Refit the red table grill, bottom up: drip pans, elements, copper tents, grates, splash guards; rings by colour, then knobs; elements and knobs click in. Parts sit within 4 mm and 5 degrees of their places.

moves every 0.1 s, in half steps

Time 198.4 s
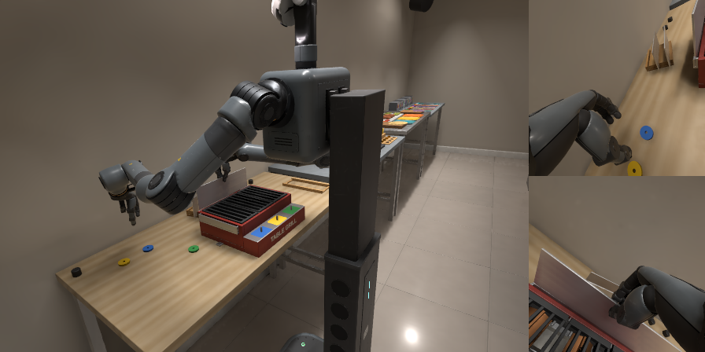C519 R448612567492599506421490560000t517539623i524553625m506554624r486543556e560587554 L372623499501600499532499405052t517488624i527419625m506419624r487460566e442564415

R506500495
R509498494
R509496494
R508500496499500502500
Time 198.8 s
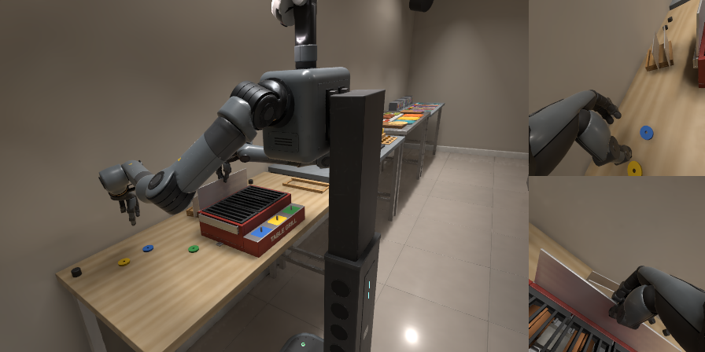C519 R449612566491599506421489560000t517539623i524553625m506554624r486543556e561587553 L372623499501600499532499405052t517488624i527419625m506419624r487460566e442564415

R507504500495500504500
R507504508494500505500
R506502512496500502500
R504504511
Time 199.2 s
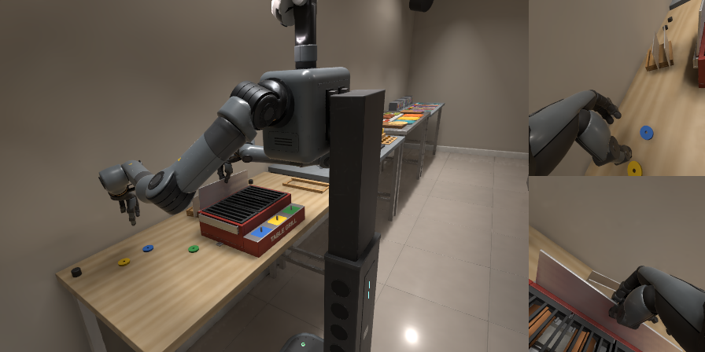C519 R450613568489599503421489560000t517539623i524553625m506554624r486543556e564587553 L372623499501600499532499405052t517488624i527419625m506419624r487460566e442564415

R501506506502500497500
R500506500
R500502497
hold
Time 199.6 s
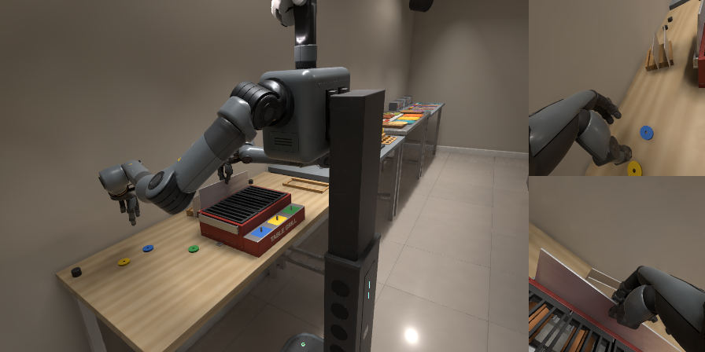C519 R450615568490599504421490560000t517539623i524553625m506554624r486543556e563587553 L372623499501600499532499405052t517488624i527419625m506419624r487460566e442564415

hold
hold
R497506498503500500500
R494514495504500498500
R494518495
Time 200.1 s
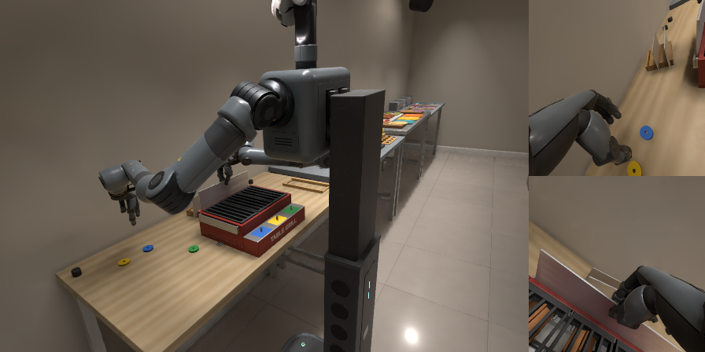C519 R449617568491599506421489560000t517539623i524553625m506554624r486543556e563587553 L372623499501600499532499405052t517488624i527419625m506419624r487460566e442564415

R497514498
R500510500
R503506500
hold
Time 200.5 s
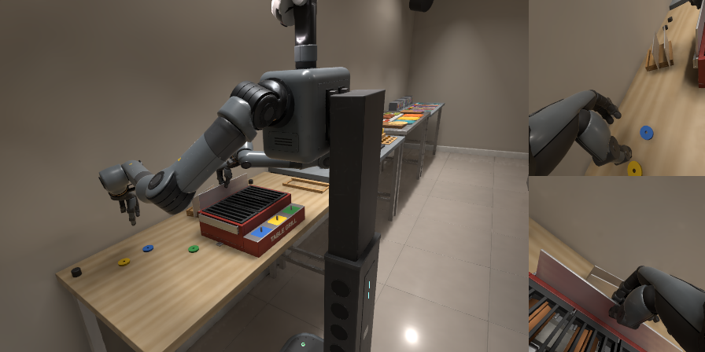C519 R449619568491599506420489560000t517539623i524553625m506554624r486543556e562587552 L372623499501600499532499405052t517488624i527419625m506419624r487460566e442564415

R500500500
hold
R500500500
R500502500t504522491i499486494m500491496
Rt501508497i500495498m500497498
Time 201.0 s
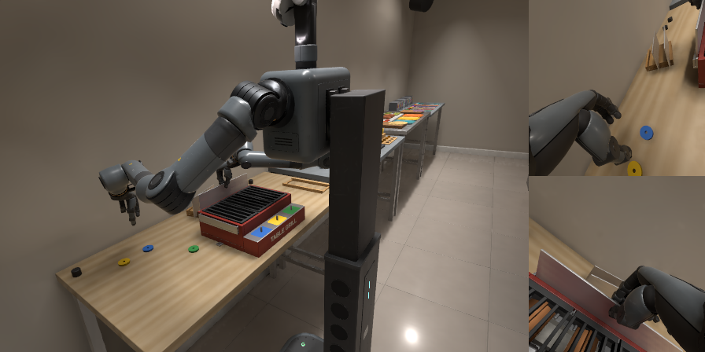C519 R449619568491599506420489560000t517539623i524553625m506554624r486543556e562587552 L373623499501600499532499405052t517488624i527419625m506419624r487460566e442564415

R501500498t500499500i500501500m500501500
Rt500499500
R500496500t500499500i500502500m500502500
R500480500t500499500i500502500m500502500e497496510
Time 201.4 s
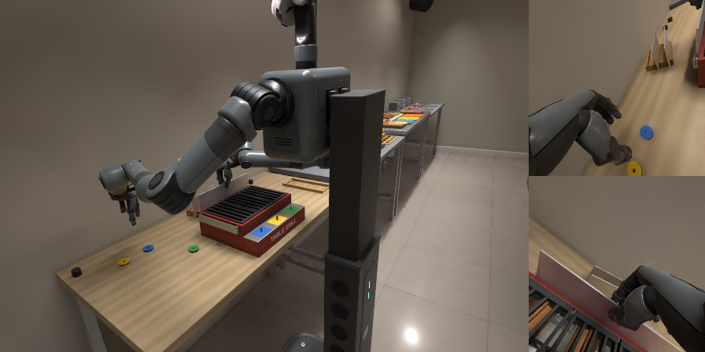C519 R449619568491599506420490560003t516536623i524555625m506556624r486543556e562587552 L372623499501600499532499405052t517488624i527419625m506419624r487460566e442564415

R499460502t500495500i501507500m500506500r500499502
R495448506500496500500t501493500i501508500m500507501r500499505
R486446515501492498500t501495500r500499505
R467464531500484497500r500499505
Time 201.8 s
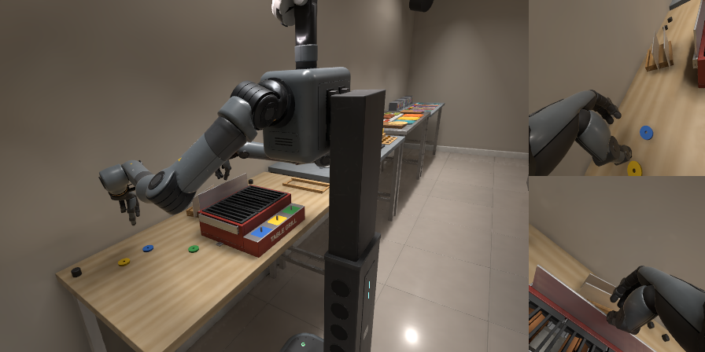C519 R447608570491599506418490556016t517530623i525563625m506562625r487542561e560586556 L373623499501600500532499405052t517488624i527419625m506419624r487460566e442564415

R450492547500476497500r500499505
R437518561500474497500r500499504
R431536569500476500500r500499503
R437554565500482500500
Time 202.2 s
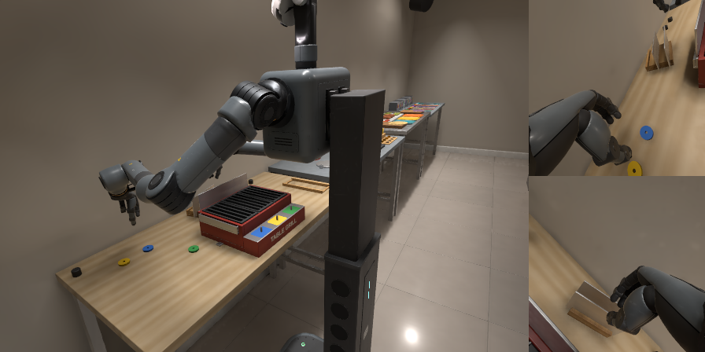C519 R435612581493600504410491542017t517530623i525564625m506563625r487541566e550581564 L372623499501600499532499405052t517488624i527419625m506419624r487460566e442564415

R448566553500490500500
R466566532
R484556515
R495534504
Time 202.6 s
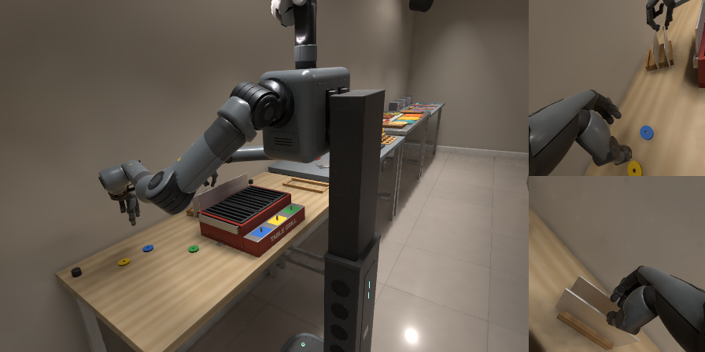C519 R427625589493600503408492538017t517530623i525564625m506563625r487540566e542579565 L372623499501600499532499405052t517488624i527419625m506419624r487460566e442564415

hold
R503502500
hold
hold
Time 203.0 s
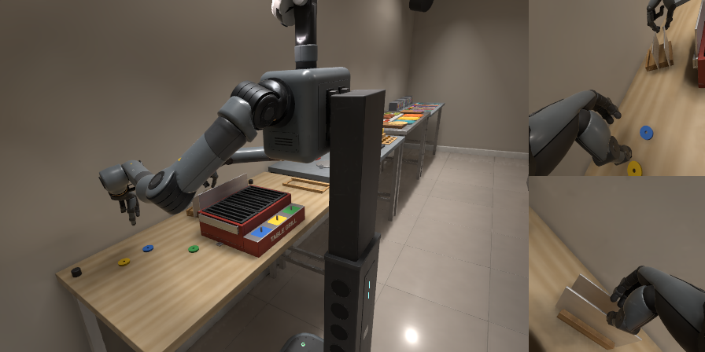C519 R427626589492600504408492538017t517530623i525564625m506563625r487540566e542579565 L373623499501600499532499405052t517488624i527419625m506419624r487460566e442564415

R500500500500498500500
hold
hold
R500520503
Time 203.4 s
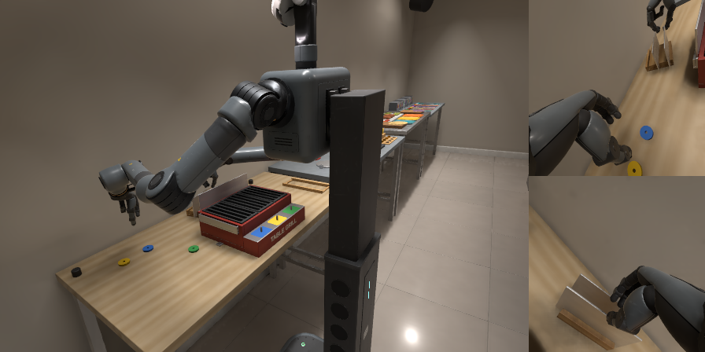C519 R427627589492600504408491537017t517530623i525564625m506563625r487540566e542579565 L372623499501600500532499405052t517488624i527419625m506419624r487460566e442564415

R500540503
R500544503
R502538501t500502501i500496500m500497500
R502532501t500504501i499494500m500495500
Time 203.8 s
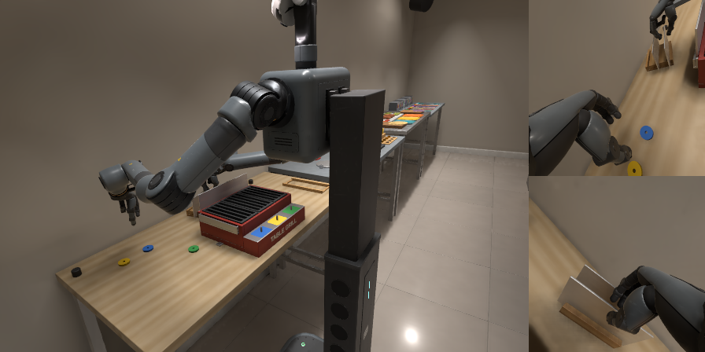C519 R427636589493600504408492537015t517531624i525562625m506562625r487540566e541580563 L372623499501600499532499405052t517488624i527419625m506419624r487460566e442564415

R501526498t500504500i499494500m500495500
R501514498t500506500i499493500m500494500
Rt500506500i499493500m500494500
R500500500m500494500
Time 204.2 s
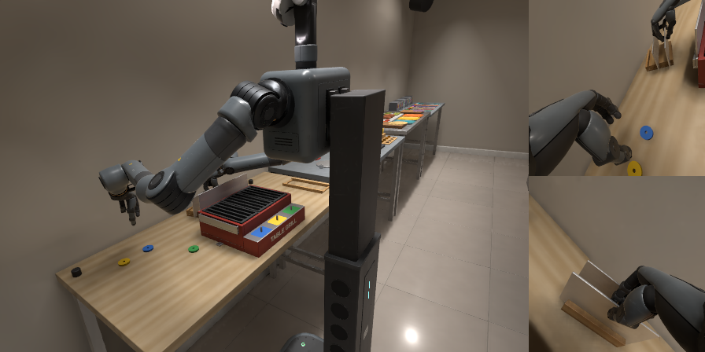C519 R427638589492600504408492537002t517536624i524555626m506555625r487540566e541580562 L372623499501600499532499405052t517488624i527419625m506419624r487460566e442564415

Ri500497499m500498500
Rt501513495i499492497m500495497r500500499
Rt503525489i499487494m500490493r500500497
Rt504532484i499482492m500486491
Rr500500497
